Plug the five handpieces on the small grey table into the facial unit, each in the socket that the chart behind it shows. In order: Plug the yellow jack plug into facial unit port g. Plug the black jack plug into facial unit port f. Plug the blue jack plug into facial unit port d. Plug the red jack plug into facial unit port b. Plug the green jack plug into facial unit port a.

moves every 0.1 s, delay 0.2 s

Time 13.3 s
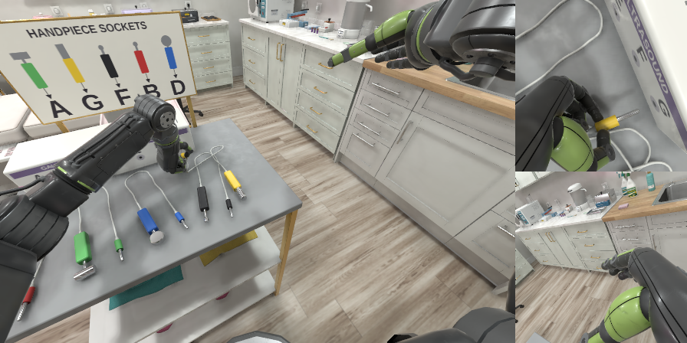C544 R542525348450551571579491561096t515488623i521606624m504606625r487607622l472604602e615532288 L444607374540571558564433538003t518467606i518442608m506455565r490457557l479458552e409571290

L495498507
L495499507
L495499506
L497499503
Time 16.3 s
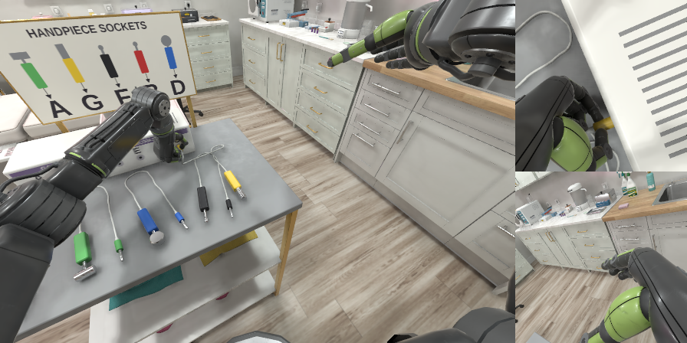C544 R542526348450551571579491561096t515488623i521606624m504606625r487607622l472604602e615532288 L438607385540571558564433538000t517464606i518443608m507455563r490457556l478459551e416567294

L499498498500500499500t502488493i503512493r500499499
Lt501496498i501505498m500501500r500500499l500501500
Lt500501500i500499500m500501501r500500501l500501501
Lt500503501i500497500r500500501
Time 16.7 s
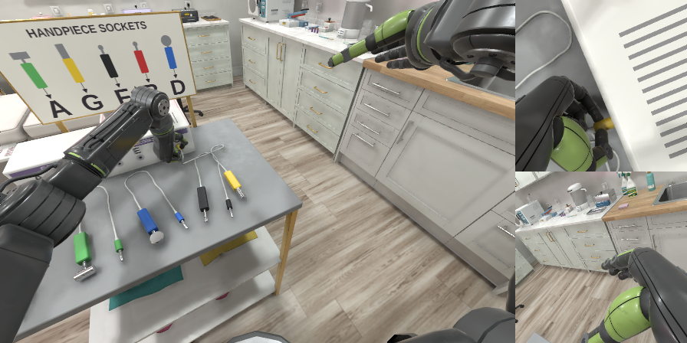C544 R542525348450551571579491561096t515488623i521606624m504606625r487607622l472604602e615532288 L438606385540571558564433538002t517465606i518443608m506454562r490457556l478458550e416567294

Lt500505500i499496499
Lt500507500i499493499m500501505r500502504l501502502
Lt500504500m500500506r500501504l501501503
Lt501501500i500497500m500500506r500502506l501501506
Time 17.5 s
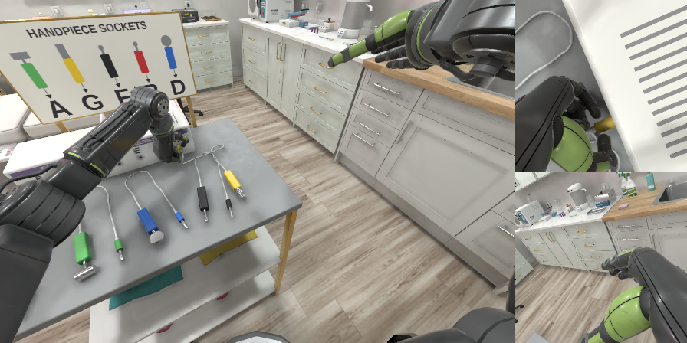C544 R542525348450551571579491561096t515488623i521606624m504606625r487607622l472604602e615532288 L438606384540571558564433538012t517472606i518434608m507456572r490459563l479461558e416567294

L496481485502506501500m500500501l500500501
L499481484506518502500r500501501
L503484483511530502500
L507487482513535503500
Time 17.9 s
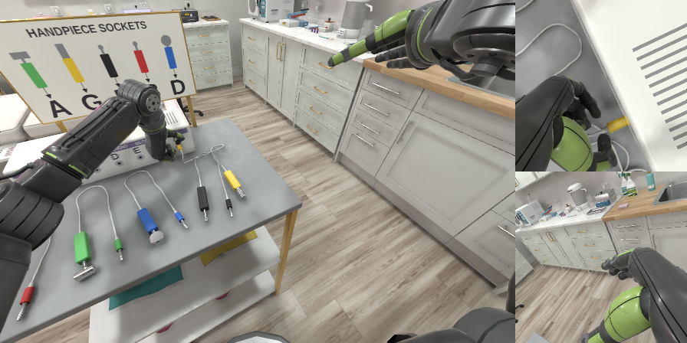C544 R542525348450551571579491561096t515488623i521606624m504606625r487607622l472604602e615532288 L437600380544570557567433531012t517472606i518434608m507456574r490459565l478461559e409566291

L509488483513533503500r500500501
L507492490508521502500
hold
hold
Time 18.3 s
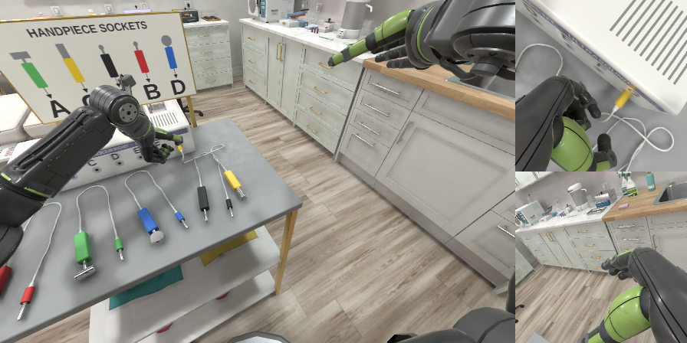C544 R542525348450551571578491561096t515488623i521606624m504606625r487607622l472604602e615532288 L441595373563564544574434489012t517472606i518434608m507456574r490460566l478461559e397569283

hold
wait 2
Lt500501501i499499502
Lt501506509i498491511
Lt501520517i497476517
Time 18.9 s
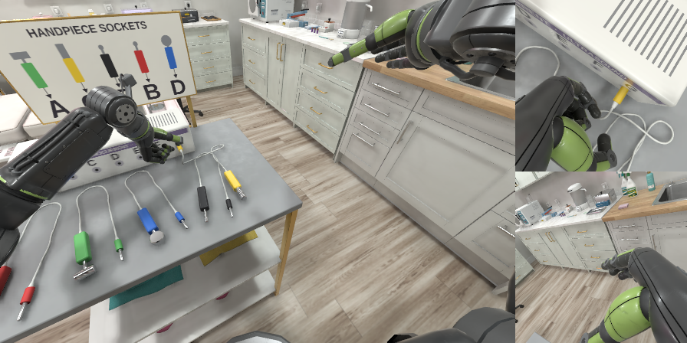C544 R542525348450551571579491561096t515488623i521606624m504606625r487607622l472604602e615532288 L441594372566563541574435482012t517472606i518434608m507456574r490460566l478461559e396570282

Lt501530516i499469513
Lt499530507i500475504
Lt498520500i501485498
Lt497511498
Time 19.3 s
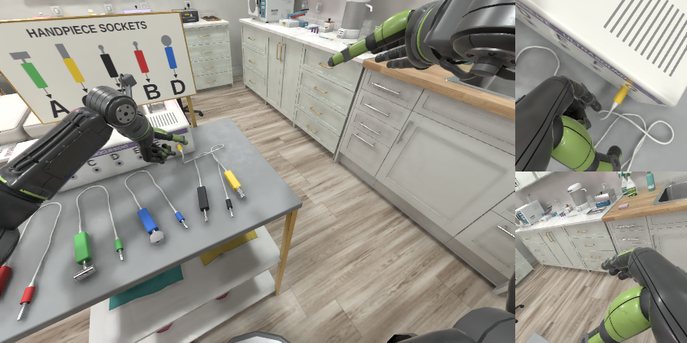C544 R542525348450551571579491561096t515488623i521606624m504606625r487607622l472604602e615532288 L441594372566563541574435482044t519491623i515409625m507456574r490460566l478461559e396570282

Li500497499
hold
L501498497501503500500t499494501i499512502
L506496492505514501500t500488501i500519502e491500492
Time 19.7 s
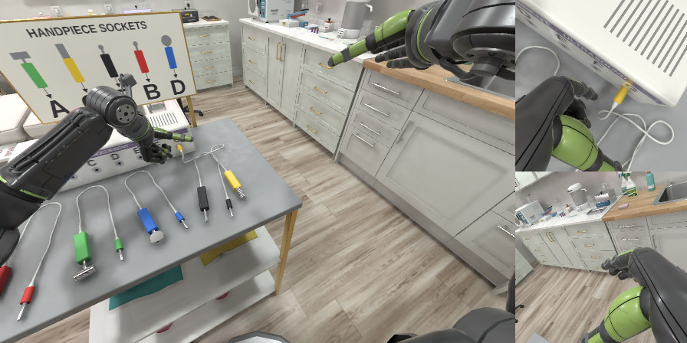C544 R542525348450551571579491561096t515488623i521606624m504606625r487607622l472604602e615532288 L441594372566563541574435482071t516512623i515395624m507456574r490460566l478461559e396570282

L511494487510525502500t500485501
L515494484511529503500t499487500i500512500
L517495483511530503500t500488500i500512500
L518495484512531502500t500487500i500512500
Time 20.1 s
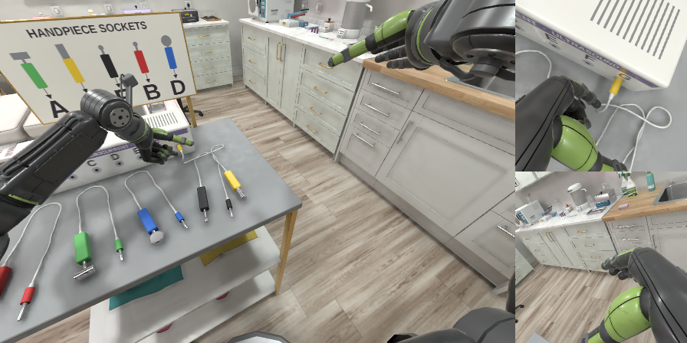C544 R542525348450551571579491561096t515488623i521606624m504606625r487607622l472604602e615532288 L444593370570562535571437469055t516503624i515410625m507456574r490460566l478461559e393570279

L519496485512530502500t500488500i500512500
L520498485511530503500t500489500i500512500
L520499485511529503500t500491500i500505500
L520500486511529502500t500491500i500505500
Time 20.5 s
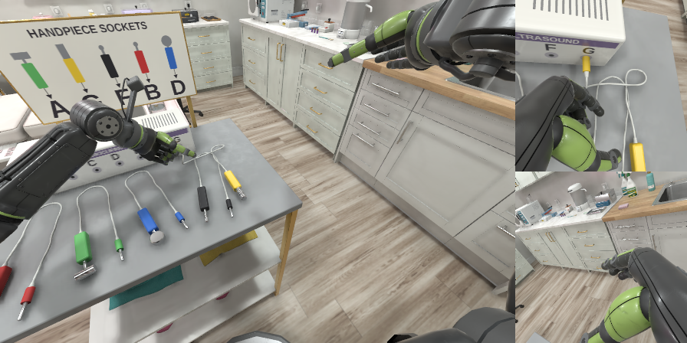C544 R542525348450551571579491561096t515488623i521606624m504606625r487607622l472604602e615532288 L452591362578561511550449430032t515487624i515424626m507456574r490460566l478461559e390574275

L521501486511530502500t500498500i500506499e505505503
L521502487511530503500t501485496i503520494m500500498r500500498l501500498e507502506
L520503487512530503500t501494499i501506499m499500500r500500499l501500500
L520504487512530503500t501482495i502513495m500500498r500500498l500500499
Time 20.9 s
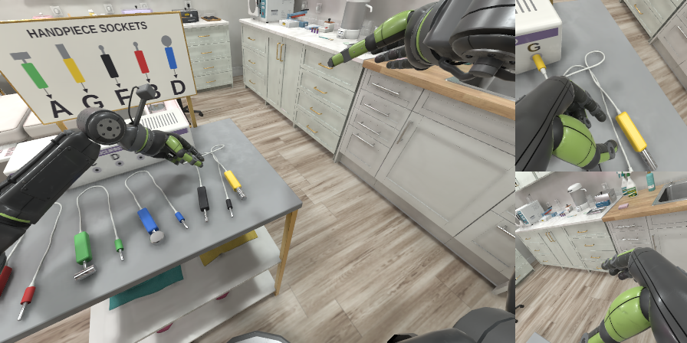C544 R542525348450551571579491561096t515488623i521606624m504606625r487607622l472604602e615532289 L462592354575565484510465407015t515475624i515434625m507456574r490460566l478461559e391577276

L519506488512530503500t499506502i498490503m500500501r500500501l500500501
L518507489511530503500t499506502i498489503l500500501
L517508490511530503500
L515509491512530503500t500503501
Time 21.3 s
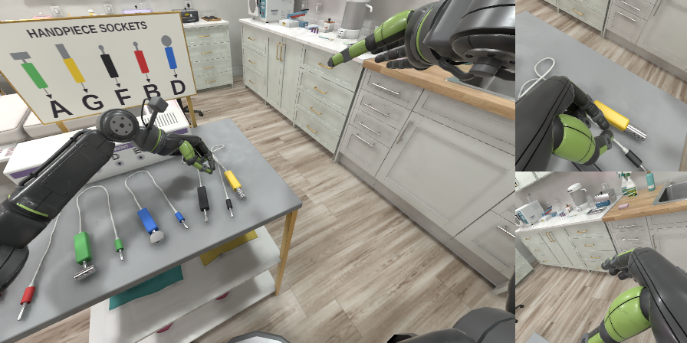C544 R542525348450551571579491561096t515488623i521606624m504606625r487607622l472604602e615532288 L470594349560573466468482407000t516463622i517447622m506456573r490460565l479461558e396579280

L513510492511529503500
L511510493511528502500
L509510495511528502500
L506511496510526503500
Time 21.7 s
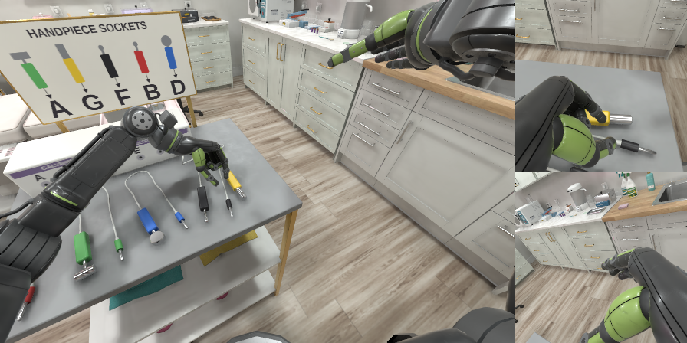C544 R542525348450551571579491561096t515488623i521606624m504606625r487607622l472604602e615532288 L475598345541580457435493424011t515471624i515435625m506456574r490460566l479461559e405580286

L505510496509523503500
L502507497507517502500
L500505499505512501500
hold
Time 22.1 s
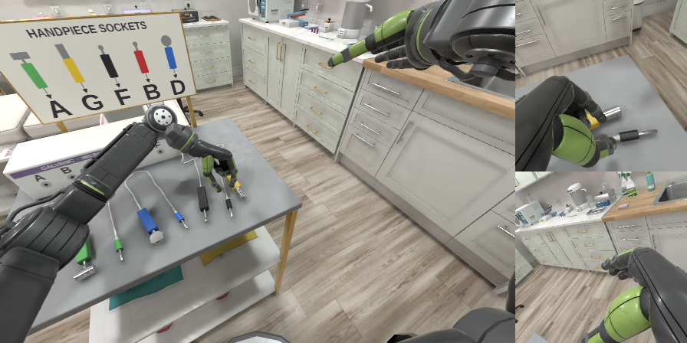C544 R542525348450551571579491561096t515488623i521606624m504606625r487607622l472604602e615532288 L478604343519589458409499459011t515472625i515435625m506456574r490460566l479461559e414579291

L500500499
L499499498500500500500
hold
L500499497
L501499492500501500500
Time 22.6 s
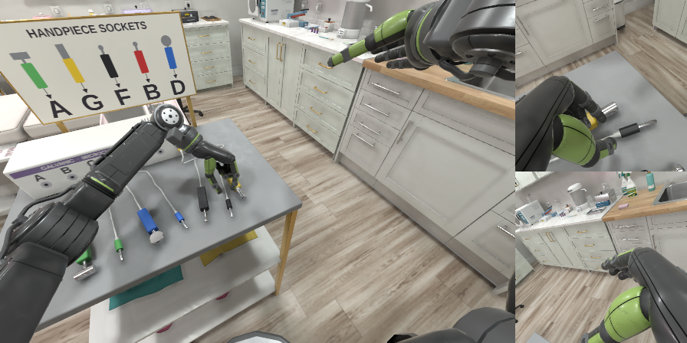C544 R542525348450551571579491561096t515488623i521606624m504606625r487607622l472604602e615532288 L479606343513591460405500469011t515472625i515435625m506456574r490460566l479461559e417578292

L501499487500502500500
L501499485500502500500e492502496
L501500487500502500500
L500505493
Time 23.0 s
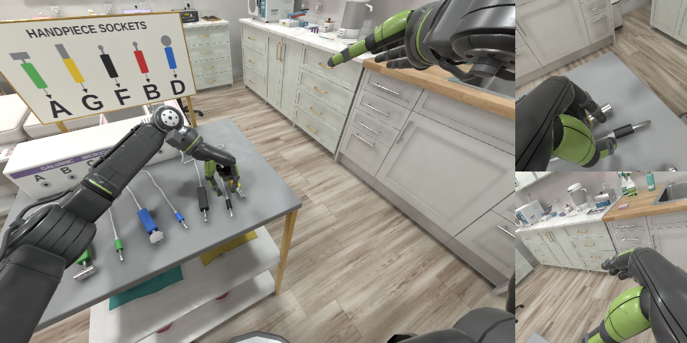C544 R542525348450551571579491561096t515488623i521606624m504606625r487607622l472604602e615532288 L479606340512591460405500470011t515472625i515435625m506456574r490460566l479461559e415579291

L500510497
L499512499
L499511499
L499509499
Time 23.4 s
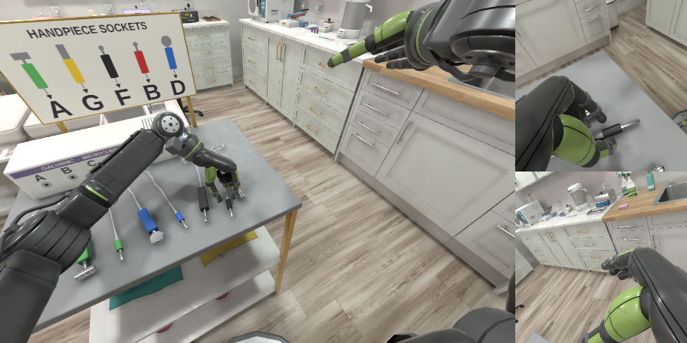C544 R542526348450551571579491561096t515488623i521606624m504606625r487607622l472604602e615532288 L479609337512591459404500472011t515472625i515435625m506456574r490460566l479461559e413581290

L500506499
hold
hold
Lt499497500i500501500
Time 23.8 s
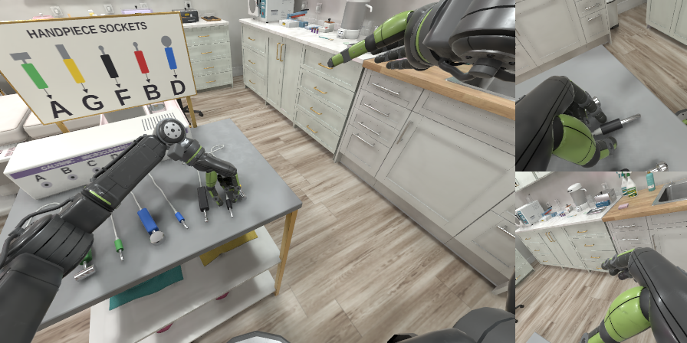C544 R542526348450551571579491561096t515488623i521606624m504606625r487607622l472604602e615532288 L479612337512591459404500472011t516472625i515435625m506456574r490460566l479461559e414583289

L499504498t499493500i500505500
hold
Lt499493499i501505500
Lt499492499i501505500
Li500505500
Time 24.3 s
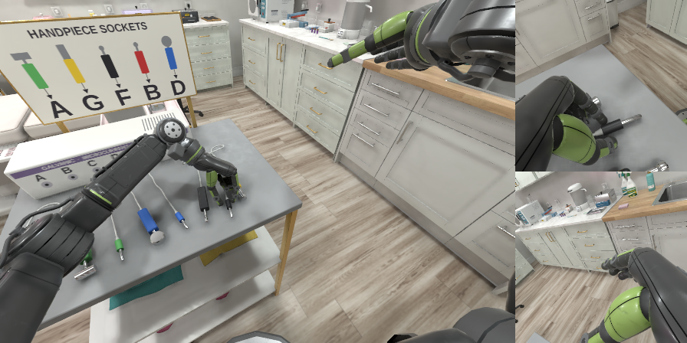C543 R542526348450551571579491561096t515488623i521606624m504606625r487607622l472604602e615532289 L479612338512591459404500472009t516471625i515438626m506456574r490460566l479461559e414583289

Lt498498499i500503500
Lt499493498i501505498r500500499
Lt499487496i502510496m500500497r500500497l500500498
Lt499482494i502513494l501500497
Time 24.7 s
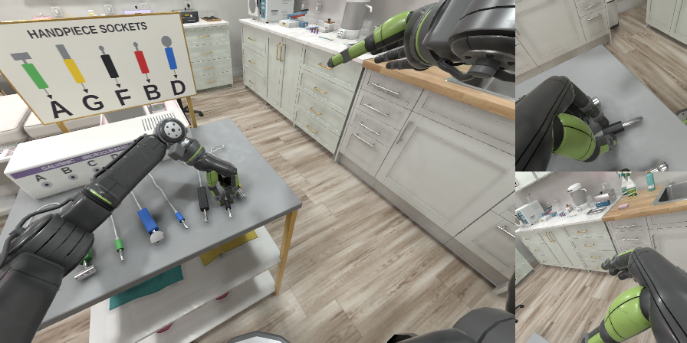C543 R542526348450551571579491561096t515488623i521606624m504606625r487607622l472604602e615532289 L479612338512591459404500472004t517468625i516443626m506456574r490460566l479461559e414583289

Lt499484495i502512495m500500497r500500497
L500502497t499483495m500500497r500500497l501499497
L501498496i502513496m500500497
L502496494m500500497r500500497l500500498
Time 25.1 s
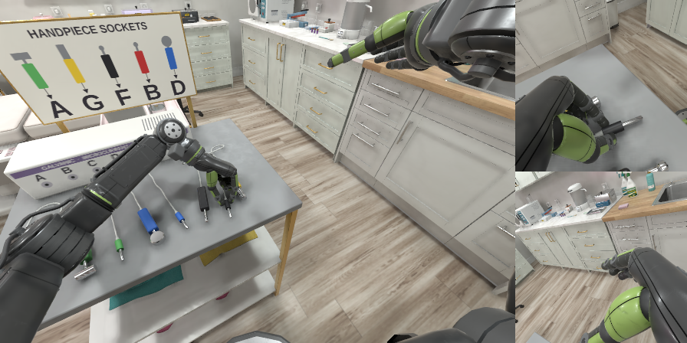C543 R542526348450551571579491561096t515488623i521606624m504606625r487607622l472604602e615532289 L479612338512591459404500472002t517467625i516444625m506456571r490460563l479461557e414583289

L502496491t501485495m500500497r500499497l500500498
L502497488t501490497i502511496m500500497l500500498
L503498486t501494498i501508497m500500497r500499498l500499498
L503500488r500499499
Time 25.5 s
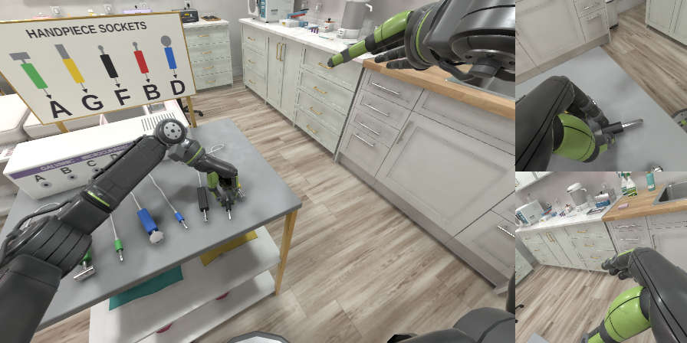C544 R542526348450551571579491561096t515488623i521606624m504606625r487607622l472604602e615532288 L480611335511591459404500472001t515465624i516443626m506456567r490460559l479460554e413583288

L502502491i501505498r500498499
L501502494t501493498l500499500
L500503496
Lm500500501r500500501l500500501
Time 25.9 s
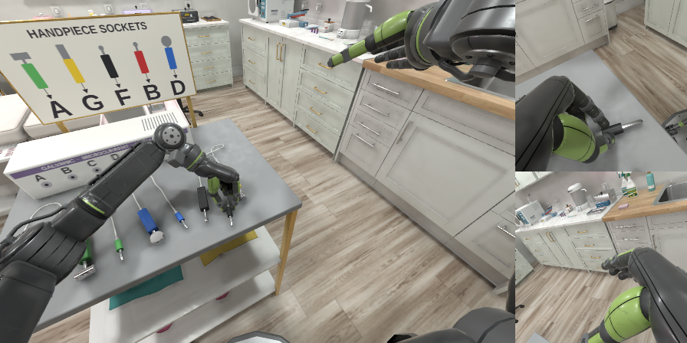C544 R542525348450551571579491561096t515488623i521606624m504606625r487607622l472604602e615532289 L481611331512591460404500472000t516466624i516445625m507456565r490458557l478459552e410585287

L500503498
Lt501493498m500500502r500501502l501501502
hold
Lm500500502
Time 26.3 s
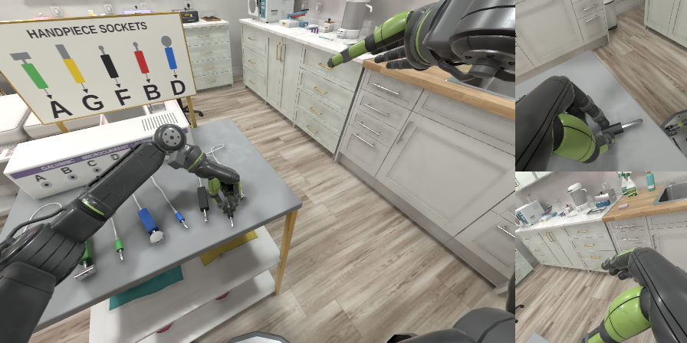C544 R542526348450551571579491561096t515488623i521606624m504606625r487607622l472604602e615532289 L482611331512591460404500472000t516465624i516445625m507456565r490458558l478459553e410585286

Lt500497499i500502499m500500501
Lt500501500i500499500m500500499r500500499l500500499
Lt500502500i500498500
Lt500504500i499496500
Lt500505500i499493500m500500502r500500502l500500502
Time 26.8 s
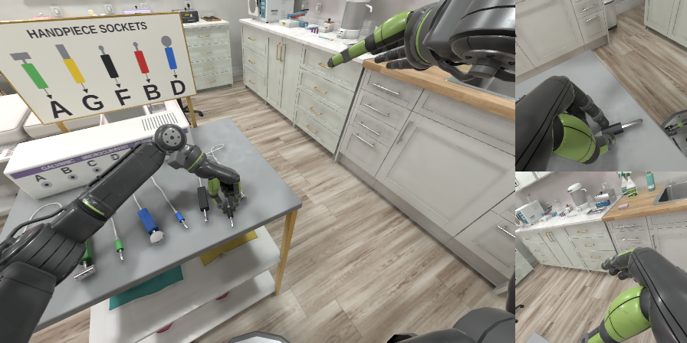C544 R542526348450551571579491561096t515488623i521606624m504606625r487607622l472604602e615532289 L482611331512591460404500472002t516466624i516444625m507456567r490458559l479460554e410585286

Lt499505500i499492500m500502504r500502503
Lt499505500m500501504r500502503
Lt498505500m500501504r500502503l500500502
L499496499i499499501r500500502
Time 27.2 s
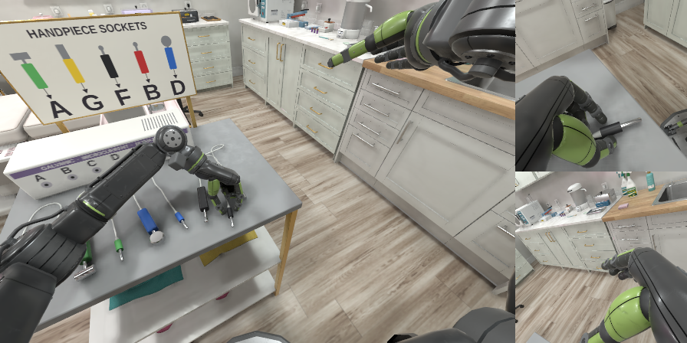C544 R542526348450551571579491561096t515488623i521606624m504606625r487607622l472604602e615532288 L482612330512591459404500472010t516471624i515436625m507457569r491460561l478460555e410586286

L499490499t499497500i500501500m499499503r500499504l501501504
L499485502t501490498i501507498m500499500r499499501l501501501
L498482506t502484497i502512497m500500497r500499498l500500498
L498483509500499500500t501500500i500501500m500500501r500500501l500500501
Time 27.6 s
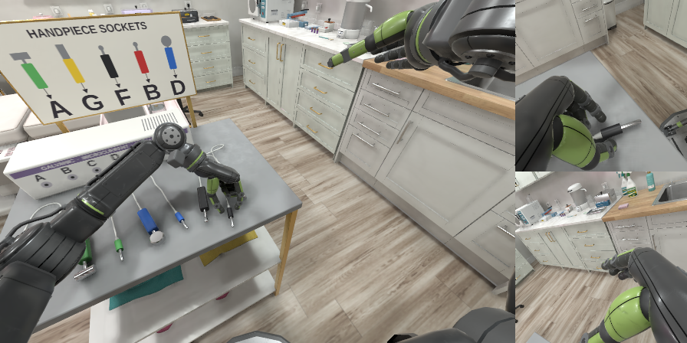C544 R542526348450551571579491561096t515488623i521606624m504606625r487607622l472604602e615532288 L482610330512591459404500472012t515472624i515435625m506457573r491460565l479461558e410585286

L498487510500497500500t500499500i500502500m500500501r500500501l500500501
L498492507t499509502i499493502m500500502r500500502l500500502
Lm500500502r500500501l500500501
Lt499505501i499495501
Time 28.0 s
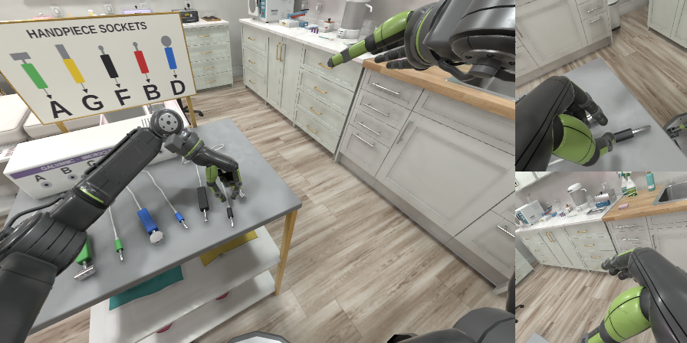C544 R542526348450551571579491561096t515488623i521606624m504606625r487607622l472604602e615532288 L481604334512590459405500470003t516466623i516440624m506457572r490460565l479461558e412581289

hold
L499499499
hold
Li500499500
Lt500505502i499493502
Lt500516502i499479502
Lt500530501i499473501
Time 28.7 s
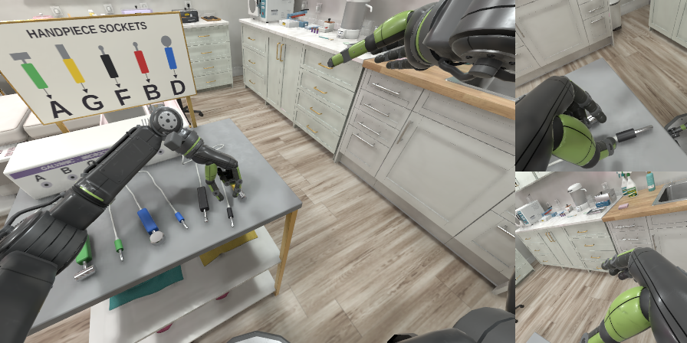C544 R542526348450551571579491561096t515488623i521606624m504606625r487607622l472604602e615532288 L481604335513591459405500469011t515472624i515435625m507457574r490460566l478461559e412580289

Lt500533498i500474498
Li501480497
Lt500512497i501488497
Li501494498
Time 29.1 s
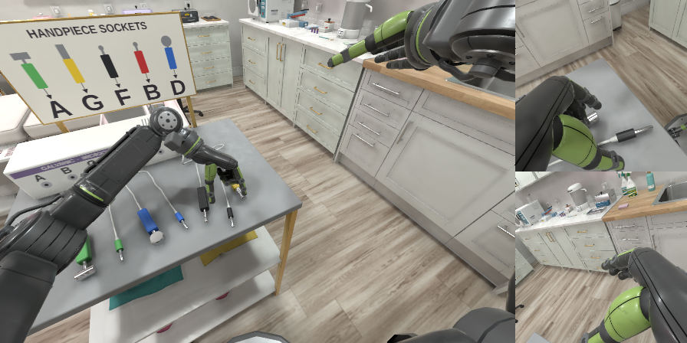C544 R542526348450551571579491561096t515488623i521606624m504606625r487607622l472604602e615532288 L481604335513591459405500469046t515495627i514410627m507457574r490460566l478461559e412580289

hold
Lt500494501i500503501
L500500499t501489501i500512501
L500501499t500486500
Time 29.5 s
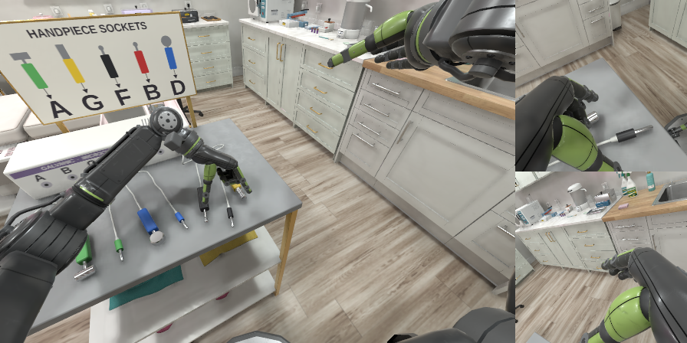C544 R542526348450551571579491561096t515488623i521606624m504606625r487607622l472604602e615532288 L481604335513591459405500469070t515512623i515397625m506457574r490460566l478461559e412580289

L499502499t500489497i500510497
L499502499t500489491i500509489
L499502499t501488483i501511482
Lt501491486i501510486
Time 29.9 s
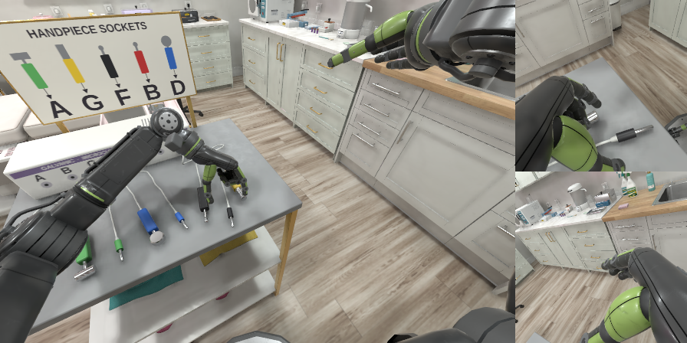C544 R542526348450551571579491561096t515488623i521606624m504606625r487607622l472604602e615532288 L481604335513591459405500469048t515497623i515410625m506457574r490460566l478461559e412581289

L500501498t500489491i501509493
L500502499t500489497i501510498
L499502499t501489499i501505499
L499502499t501493500i501505500
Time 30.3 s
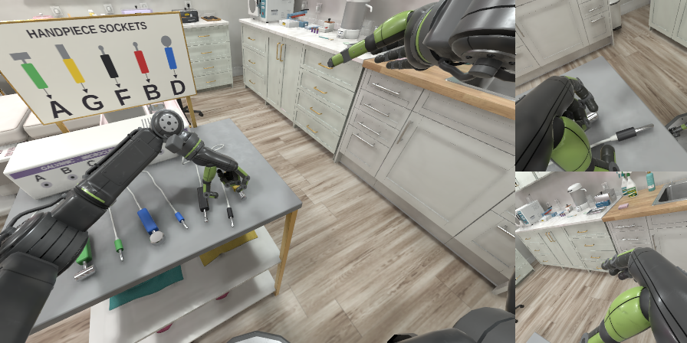C544 R542526348450551571579491561096t515488623i521606624m504606625r487607622l472604602e615532288 L481605335513591459405500469027t516483607i516425608m506457574r490460566l478461559e412581289

L499502499t500502500i500501500
L499501499i500503499m500500498r500500499l500500499
L499501499t500500499i500503500m500499500r499500500l501500500
L499502499t500497500
